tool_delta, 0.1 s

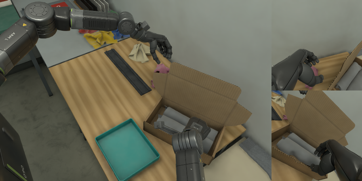R 205 706 390, 9 98 15, 54 -18 82, 32, tips 15 23 125, 21 70 126, 4 70 125, -13 71 122, -27 73 110. L 120 591 696, 34 85 -40, -81 5 -59, 42, tips 15 -18 124, 21 -75 126, 4 -75 126, -13 -76 122, -28 -78 109. Base. Camera 841, 0 76 65, 100 0 0

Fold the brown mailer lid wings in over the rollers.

R481491511508499501501t500500500i500501500m500500500r500500500l500501500 L500492500499505495501t500501500i500500500m500499500r500499500l500500500 B500500500
